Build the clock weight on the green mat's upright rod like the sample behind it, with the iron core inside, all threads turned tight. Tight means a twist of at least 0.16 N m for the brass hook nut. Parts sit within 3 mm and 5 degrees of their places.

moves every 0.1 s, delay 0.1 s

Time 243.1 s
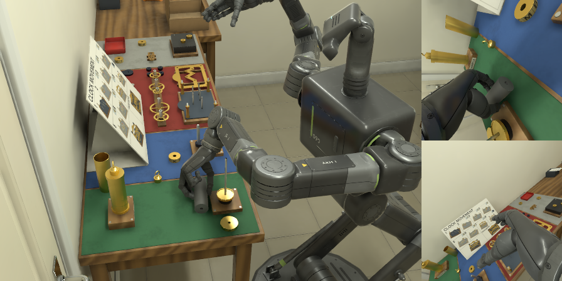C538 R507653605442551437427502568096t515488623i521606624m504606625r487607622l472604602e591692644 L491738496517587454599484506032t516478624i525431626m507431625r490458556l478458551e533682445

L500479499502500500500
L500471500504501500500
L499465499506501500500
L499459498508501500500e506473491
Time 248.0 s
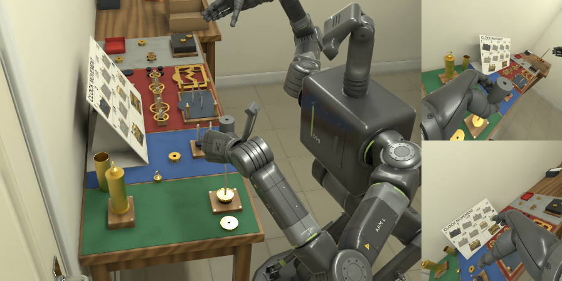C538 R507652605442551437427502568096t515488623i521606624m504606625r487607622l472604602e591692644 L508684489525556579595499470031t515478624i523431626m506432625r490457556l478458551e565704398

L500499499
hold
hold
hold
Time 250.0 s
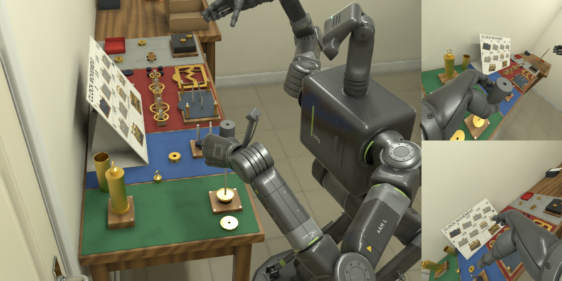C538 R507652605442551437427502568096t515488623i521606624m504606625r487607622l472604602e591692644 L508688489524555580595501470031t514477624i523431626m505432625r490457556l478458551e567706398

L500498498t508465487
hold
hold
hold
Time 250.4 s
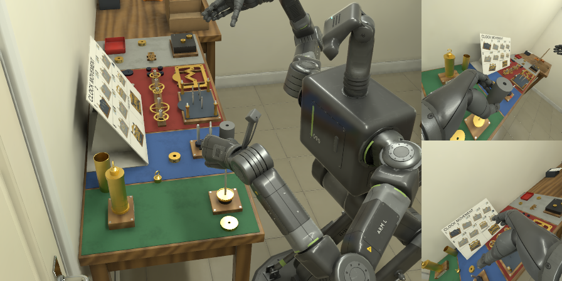C538 R507652605442551437427502568096t515488623i521606624m504606625r487607622l472604602e591692644 L508688489524555580595501470031t514478624i523431626m505432625r490457556l478458551e567707398

hold
L501504498
L501511498
L500523498
L500530499500500499500
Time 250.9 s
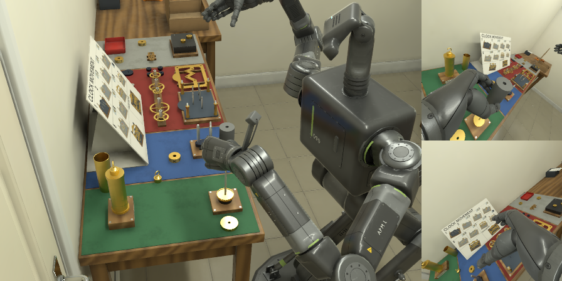C538 R507652605442551437427502568096t515488623i521606624m504606625r487607622l472604602e591692644 L508690489524555580595501470031t515478624i523431626m505432625r490457556l478458551e568708397

L500535499
L501536499
L501537498499500500500
L501536499
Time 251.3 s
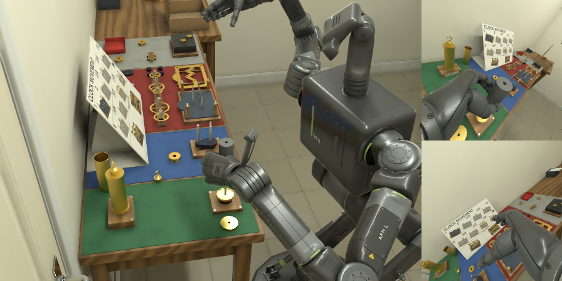C538 R507652605442551437427502568096t515488623i521606624m504606625r487607622l472604602e591692644 L508704489525556579595500470031t515478624i523431626m505432625r490457556l478458551e572715398

L500530499
L500522499
L500514498
L500509498
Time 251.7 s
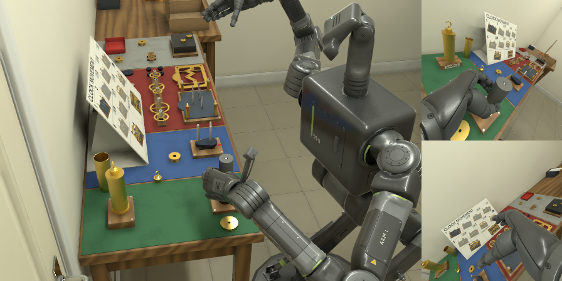C538 R507652605442551437427502568096t515488623i521606624m504606625r487607622l472604602e591692644 L508717489525556579595500470031t515478624i523431626m505432625r490457556l478458551e576722398

L500504498
L500503499
L500501499
L500500499
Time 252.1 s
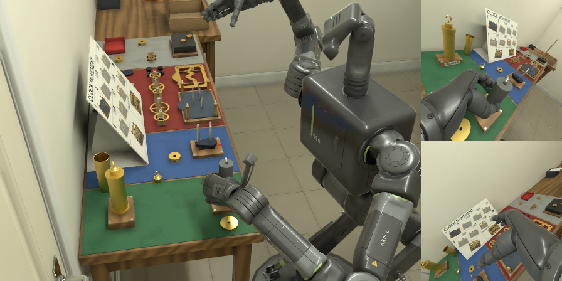C538 R507652605442551437427502568096t515488623i521606624m504606625r487607622l472604602e591692644 L508720489525556579595500470031t515478624i523431626m505432625r490457556l478458551e577723399

L500500498500500499500
hold
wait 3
Ri501500500r500492501l500499501 Lt505465487m500513496
Ri502500500m501500500r500462496l502480507
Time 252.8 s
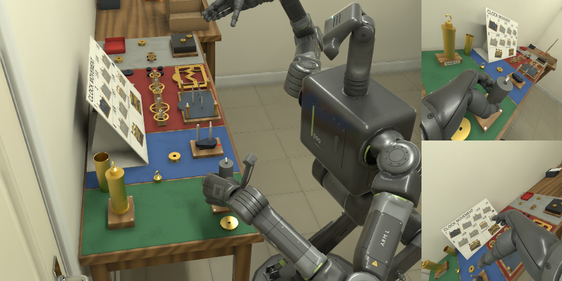C538 R507652605442551437427502568096t515488623i521606624m504606625r487606622l472604602e591692644 L508720489525556579595499470031t516478624i523431626m506432625r490457556l478458551e577723399

Rm502500500r502437471l505448498
Ri502500500m502500500r502447450l507438471
Rr502474452l505459452
Rr501496473l502487464
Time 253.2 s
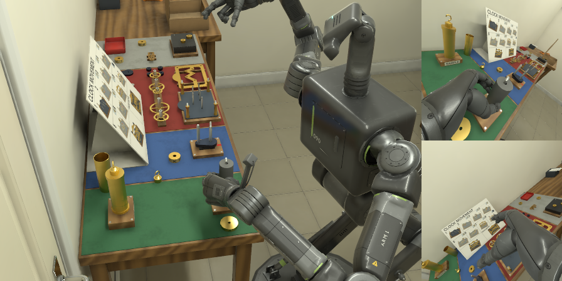C538 R507652605442551437427502568096t515488623i524605624m506606625r489541583l478542589e591692644 L508720489525556579595499470031t516478624i523431626m506432625r490457556l478458551e577723399

Rl500500483
hold
R497498496501499500500r500500499l500501497 L500501499t502481495i499510497m500507498
R493496491502498500500r500500499l501500498 L500500499t499500500i500501500m500501500
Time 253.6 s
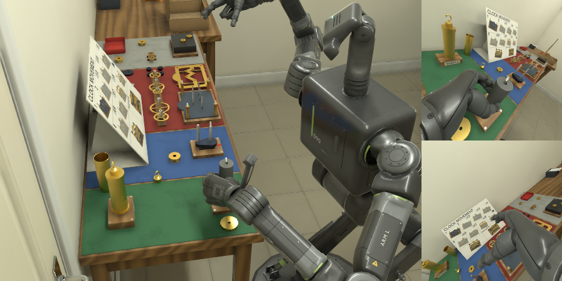C538 R507652605442551437427502568096t515488623i524605624m506606625r490540567l478538561e591692644 L508720489525556579595499470031t516478624i523431626m506432625r490457556l478458551e577723399

R486492484505495500500t500502501i500499501m500498500l501500499 L500499499t500501500i500499500m500499500
R479488476508492499500 Lt500501500i500499500m500499500
R470483466511488499500t500501500i500497501m500499500 Lt500501500i500498500m500498500
R463480457513486499500t500502500m500498500 Lt500502500i500498500m500497500
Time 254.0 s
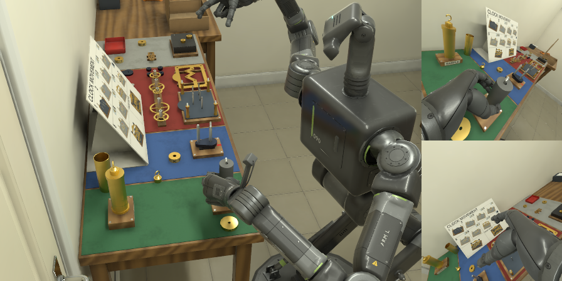C538 R501650599447557437422497562096t515490624i524603625m506605625r490540566l479539560e585687646 L508720489525556579595499470036t515480624i523429626m506430625r490457556l478458551e577723399

R462481456513486499500t500504501m500499500e426472498 L499498498t500506500i500494500m500493500r500501502l500501501
R469487463511488499500t500508502i500499500m500497500r500500499l500500499e429483492 L499496497t500507500i500492500m500490500r500500504l500501503
R476491472508490500500t500501501i500501500r500500499e443493490 L498493496t500505500m500493500r500501504l500501503
R480492477506492500500t500502500i500503499m500499500e470486492 L499491495t500502500r500503504l501502506
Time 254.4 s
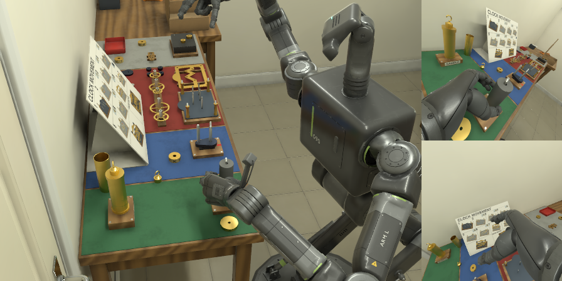C538 R488644584460568439412490547091t515495625i524599626m506603625r490540566l479539560e559676645 L508719489525556579595499470049t515486624i523422626m506422625r490457559l478459553e577723399

R481493477507492500500t500499500m500499500r500500501e498471494 L500490495r500503504l500500503
R477493471509491500500t500501500i500500499m500497500r500500501e518450492 L499484491m500499500r500501505l500499503e498489495
R471494463511488500500i500499499e521436485 L498476487l500500502
R465495457512486500500t500502499i500500499m500496500e514428474 L496468483t500501500i500498500m500498500r500500502
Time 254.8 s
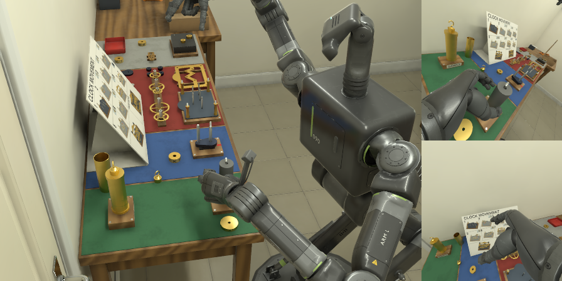C538 R480642575467574442407486535089t515495625i523598627m506600625r490540566l479539559e554665643 L507715486525556579595499470052t515487624i523420626m506420625r490460564l478460557e576721398

R460498452514484499500e495432464 L494464481r500500501
R456499448515483499500t500503500m500496500e475442457 L494462479t500502500i500498500m500498500l501500501
R453500444516482500500i500507498m500499500 L497462475500497500500l501500501
R452500444516481500500t500510501i500504499m500496500r500500499 L502465471499494500500
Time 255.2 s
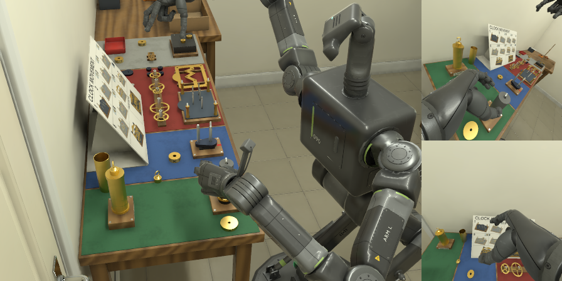C538 R465642558480585452402484512083t515497624i523596627m506596625r490540566l479539559e553639630 L505701479525556579596499470055t515488624i523418626m506418625r490460566l479461559e574714396

R454503443517481500500t500503500i501505498r500501500 L511471463498487500500
R456507445516482500500t500502500i501498499m500496500r500501500e446483443 L520476456497482500500
R460519448515483500500i500494498r500500501e445499450 L527477449496477501500
R463532453514485500500t500501499i500496498m500497500e445513458 L529476447496475501500
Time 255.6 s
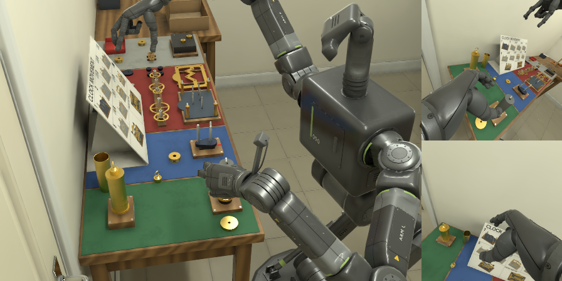C538 R447645538492595468402486484076t515502625i524595627m506592625r490541566l479539559e534627609 L509691465510559580599498489056t515489624i523418626m506417625r490460566l479461560e582706389

R469545461512487500500t500501500i500498498e453520468 L527477449496475500500
R473553468510489500500t500505500i500505500m500496500r500500499e461523474 L525478454497477500500
R476558472508490500500t500516500i500498501m500492500r500500497l500501498e467522477 L521481461497481500500
R478559474508491500500t499502500i500497500m500498500r500500499l500500501e469525478 L517485470497485500500
